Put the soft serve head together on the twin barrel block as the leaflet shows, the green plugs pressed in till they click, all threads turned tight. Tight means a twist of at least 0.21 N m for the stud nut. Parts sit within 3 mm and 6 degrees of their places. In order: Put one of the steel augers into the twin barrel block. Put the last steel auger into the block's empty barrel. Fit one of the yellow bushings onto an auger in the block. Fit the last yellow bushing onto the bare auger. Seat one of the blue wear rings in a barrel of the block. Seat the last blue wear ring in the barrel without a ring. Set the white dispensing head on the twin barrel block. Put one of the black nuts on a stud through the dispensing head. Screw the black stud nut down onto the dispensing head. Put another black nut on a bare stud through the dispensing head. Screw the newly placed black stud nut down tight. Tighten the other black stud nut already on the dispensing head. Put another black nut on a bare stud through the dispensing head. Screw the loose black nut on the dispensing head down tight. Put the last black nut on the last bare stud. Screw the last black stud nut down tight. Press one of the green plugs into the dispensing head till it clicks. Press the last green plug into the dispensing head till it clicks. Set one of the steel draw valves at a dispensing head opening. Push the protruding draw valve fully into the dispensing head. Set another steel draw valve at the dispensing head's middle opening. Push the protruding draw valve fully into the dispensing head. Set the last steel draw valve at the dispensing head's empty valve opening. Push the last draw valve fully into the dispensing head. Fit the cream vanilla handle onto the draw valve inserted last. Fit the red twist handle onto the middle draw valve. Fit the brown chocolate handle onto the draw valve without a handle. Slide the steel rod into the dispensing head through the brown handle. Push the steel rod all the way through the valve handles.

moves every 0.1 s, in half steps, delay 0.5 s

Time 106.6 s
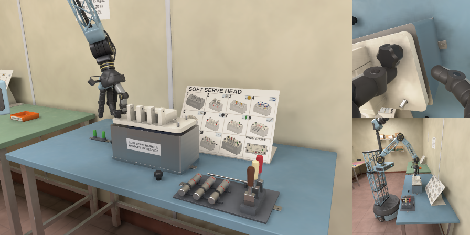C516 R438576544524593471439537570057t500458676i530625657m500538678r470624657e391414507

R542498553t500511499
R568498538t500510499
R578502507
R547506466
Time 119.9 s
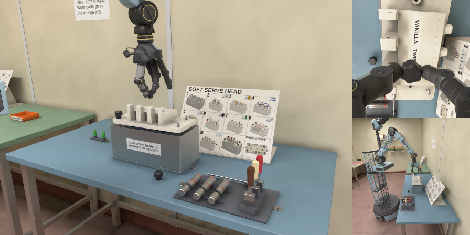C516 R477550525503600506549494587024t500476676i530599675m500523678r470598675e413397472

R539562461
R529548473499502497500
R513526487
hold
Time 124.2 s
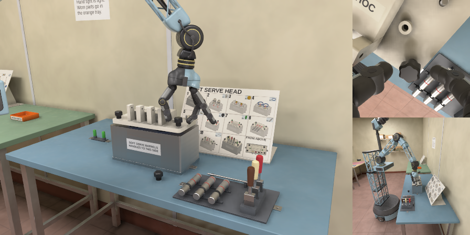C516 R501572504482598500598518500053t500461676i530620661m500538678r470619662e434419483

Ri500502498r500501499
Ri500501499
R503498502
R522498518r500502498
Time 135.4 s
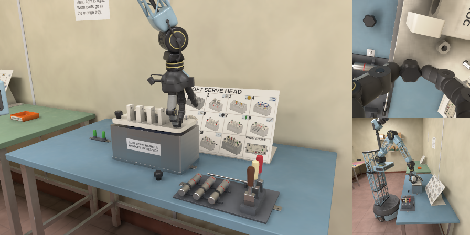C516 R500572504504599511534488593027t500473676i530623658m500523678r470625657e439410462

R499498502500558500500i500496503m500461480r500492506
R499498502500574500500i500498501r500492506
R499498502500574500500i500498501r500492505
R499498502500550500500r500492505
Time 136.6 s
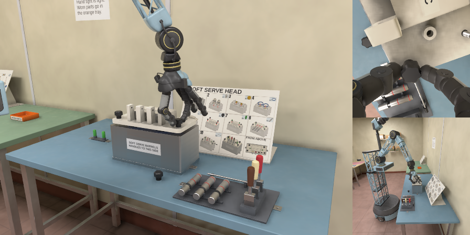C516 R500573504508599508578489561023t500475675i530606671m500521677r470600674e432410473

R500498500498550499500i500497502
hold
hold
Ri500500499
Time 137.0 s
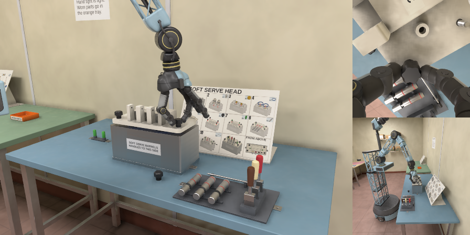C516 R500573504510599504594489532023t500475675i530606671m500522677r470599675e427411482

hold
Ri500499500
Ri500495502
Ri500494503
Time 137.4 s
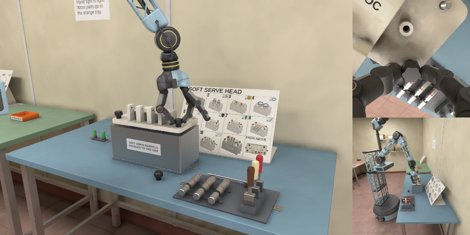C516 R500573504511599501599489511023t500475675i530603673m500522677r470599675e423413487

Ri500494503
hold
hold
hold
Rt500523491i500499500m500466484
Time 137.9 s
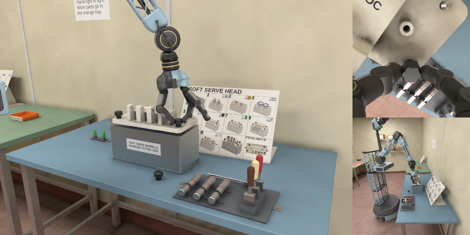C516 R500573504511599501599489511023t500475675i530600674m500522677r470599675e423413487

Rt500510497m500485495
R498498499500498500500t500499500i500501500m500499500
Rm500501500
R500498500500498500500
R500500500500490500500t500500499m500500499
R500500500500456500500t500498499m500501499
R499500497502422501500t500496500m500503500
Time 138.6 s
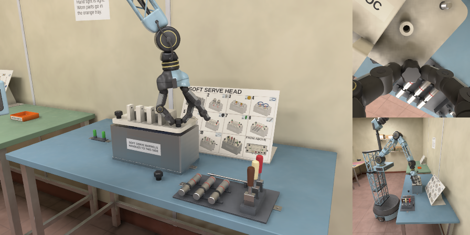C516 R500573504511599501599489511025t500474676i530595676m500523678r470599675e423413487

R502498497502404501500m500503500
R502498497502400501500t500499500m500501500
R500500500500398500500t500499500i500513493m500502500r500512493
R500500500500406500500i500520488r500515491
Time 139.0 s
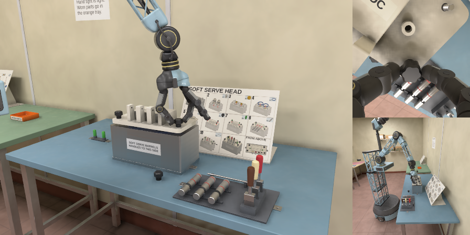C516 R500573504511599503596489524028t500473675i530596676m500525677r470599675e425412484

R501500498502440501500i500519487m500502501r500514491
Ri500515489r500509493
Rt500499501i500510492r500506495
R499500502i500506495r500505496
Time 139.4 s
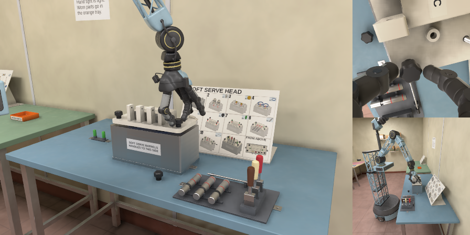C516 R500572504507599509557489581033t500470675i530599675m500527677r470602674e435410468

Rt500501501i500503497m500498500r500510491
Rt500505500i500502498m500495500
Rt500506500m500495500
Rt500506500m500495500
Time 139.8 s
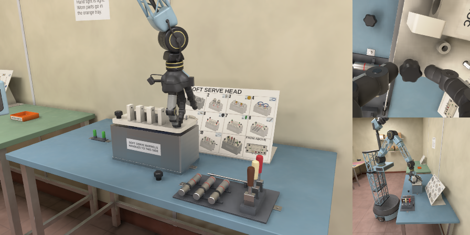C516 R500572504504599511533489594036t500469675i530622659m500529678r470615666e439410462

Rt500501500m500495500
Rt500502499m500499499
Rt500511496i500500499m500485494r500503497
Rt500521492i500497503m500472488r500499500
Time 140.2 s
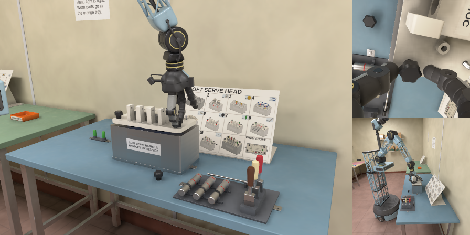C516 R500572504504599511534488593030t500472676i530622659m500525678r470619662e439410462

R500500500500504500500t500527488i500494505m500463481r500496503
R500498500500530500500t500527488i500493505m500463481r500495504
R499498502500560500500i500492506r500497502
R499498502500574500500t500526489i500493505r500498501
R499498502500572500500i500493505r500498501e460500560
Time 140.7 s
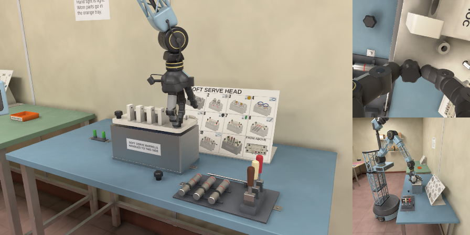C516 R500573504503599511534488593024t500474676i530620661m500522677r470618663e439410463

R500498500498546499500i500495503r500495503
R500498500498518499500i500498501r500494504
hold
Ri500497501r500496502
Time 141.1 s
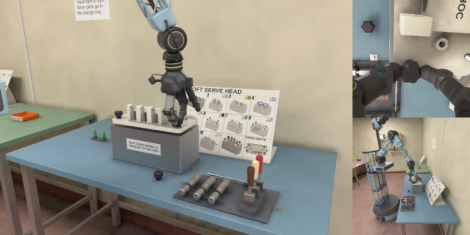C516 R500573504506599510558489580022t500475675i530612667m500521677r470610669e435410469

R500498500500504500500i500496502m500463482r500499500
R500498500500530500500i500495503r500499500
R500498500500560500500i500494503r500497501
R500498500500576500500i500496502r500495502
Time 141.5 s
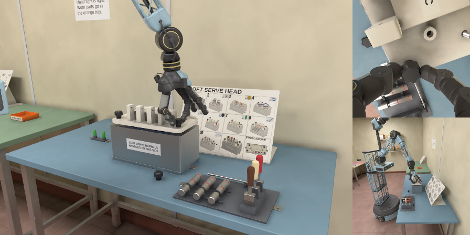C516 R500573504509599507578489561022t500475675i530606671m500521677r470605672e431410475

R500498500498572499500
R500498500498546499500i500498501r500495502
hold
R499498497500502500500
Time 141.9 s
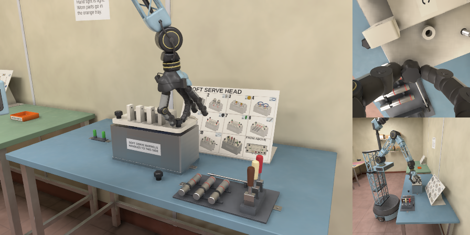C516 R500573504509599506586489550022t500475675i530602673m500521677r470602673e428411479

hold
Rt500519493i500499500m500472488
Rt500507498m500490497
R499498497500498500500t500499500i500501500m500499500
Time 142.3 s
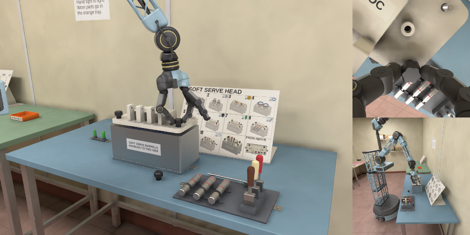C516 R500573504511599501599489511022t500476675i530598675m500521677r470596675e423413487

Rm500501500
hold
R500500500500496500500t500500499m500500499
R500500500500488500500t500498499m500502499
R500500500500456500500t500496500m500503500
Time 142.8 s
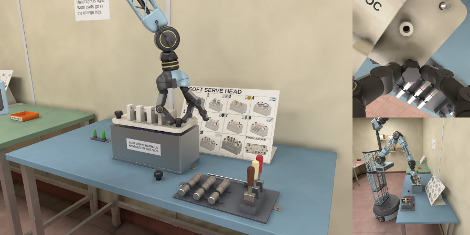C516 R500573504511599502599489511025t500474676i530597676m500523678r470595676e423413487

R501500498500422500500t500496500m500503500
R501498498500404500500t500498500i500509495m500503500r500510495
R501498498500400500500i500514492m500502500r500519489
R500498500502398501500t500499501i500514491r500520488
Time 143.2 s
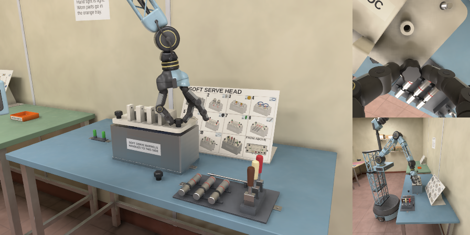C516 R500573504511599502598489515028t500473675i530598676m500525677r470595676e423412486

R501500498502406501500i500511492r500518488
R501500498502440501500i500510492
Ri500511491m500501501r500507494
R499500502i500508493r500504497
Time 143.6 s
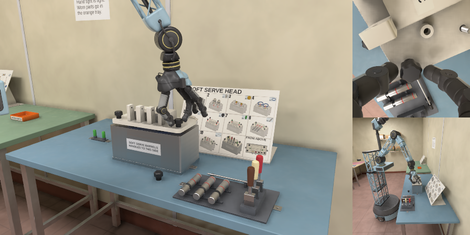C516 R500572504509599508571488569035t500470675i530606672m500528677r470604671e432410472

Ri500505496
hold
R500500500500500500500i500501499
Rt500504500m500496500
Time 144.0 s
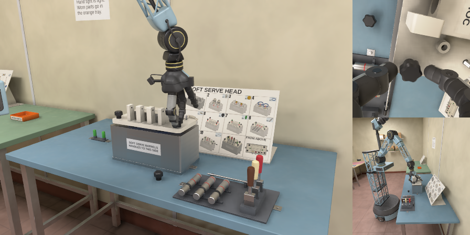C516 R500572504504599511533488594036t500469676i530619661m500528678r470622660e439410462

Rt500506500m500494500
Rt500506500m500494500
Rt500506500m500494500
Rt500502499m500498499
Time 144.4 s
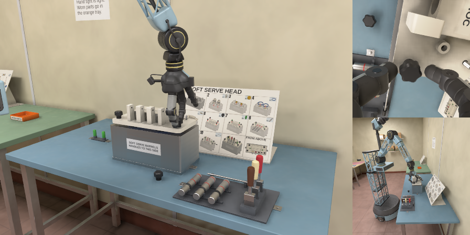C516 R500572504504599511534488593037t500469676i530624657m500529678r470624657e439410462

Rt500510496i500496503m500485494r500497502
Rt500519492i500493506m500472487r500494505
Rt500524490i500492506m500466484r500493506
R500498500500516500500t500524490i500492506m500465483r500492506
